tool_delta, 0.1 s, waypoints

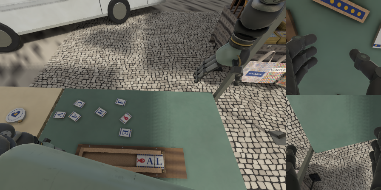R 286 360 348, 0 100 0, -97 0 24, 126, tips 0 -75 145, 23 74 147, 0 74 147, -23 74 147. L -474 748 151, 2 100 -1, -98 2 22, 56, tips 0 37 145, 23 -36 146, 0 -36 146, -23 -36 146. Base. Head 14 53. Camera 813, 0 80 60, 100 0 0

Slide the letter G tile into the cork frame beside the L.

R501500500500500500500 L516585498500500502501t500500500i500500500m500500500r500500500 B500500500 E499500
